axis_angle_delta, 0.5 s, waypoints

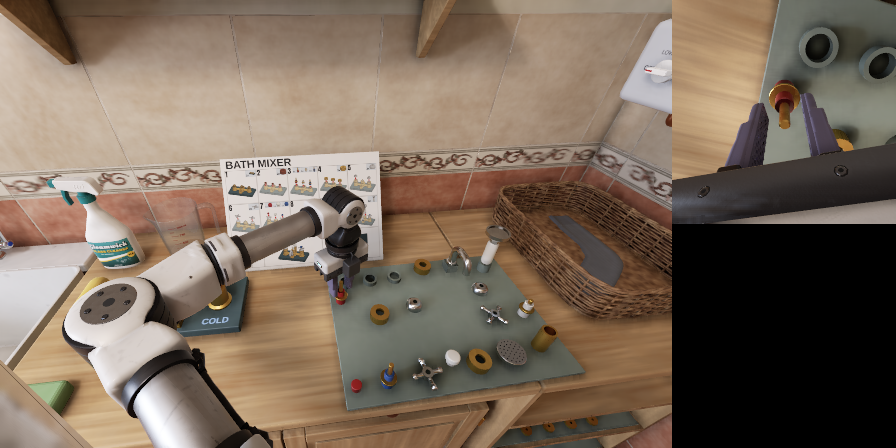R 655 244 942, 0 0 -100, 90 -44 0, 32. Base. Head 28 37. Camera 247 41 1473, 70 37 -61, 47 -88 0

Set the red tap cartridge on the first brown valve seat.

position: 0.0 0.0 -1.5; rotation: 0.06 -0.97 -0.21 0.1; gripper: 0.0
base: 0.0 0.0 0.0
head: -0.1 0.0
